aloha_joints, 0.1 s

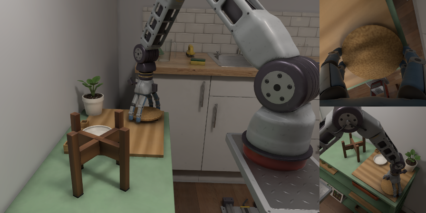R joints 47 42 106 0 33 73, 654 -402 31, 0 0 -100, -50 -86 0, 126, tips 19 -75 145, 18 74 146, -18 74 146, -18 -76 145. Torso joints 408. Camera 599 613 451, 0 -93 -36, -100 -1 3
[0.826, 0.727, 1.847, 0.004, 0.569, 1.270, 1.00, 0.019, -0.075, 0.145, 0.018, 0.074, 0.146, -0.018, 0.074, 0.146, -0.018, -0.076, 0.145, 0.408]

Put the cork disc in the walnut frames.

[0.826, 0.719, 1.848, 0.005, 0.576, 1.270, 0.94, 0.019, -0.061, 0.150, 0.018, 0.050, 0.152, -0.018, 0.049, 0.152, -0.018, -0.048, 0.152, 0.408]
